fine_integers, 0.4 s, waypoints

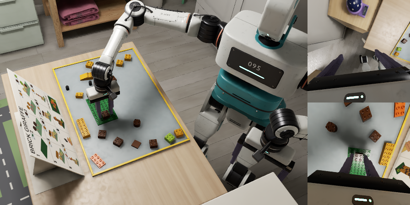R 454 -469 39, 0 0 -100, 88 -47 0, 42. L 475 180 285, 0 0 -100, 0 -100 0, 128. Base. Camera 1082 163 1193, -54 -33 -77, -58 81 6
45373,-46876,3922,-26865,-16211,-16,4165,47481,17990,28473,31412,15,-4,12800,0,0,0

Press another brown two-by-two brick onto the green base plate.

48813,-44614,7016,-28436,-13208,63,4165,47470,18009,28449,31410,18,-2,12800,0,-4,-1
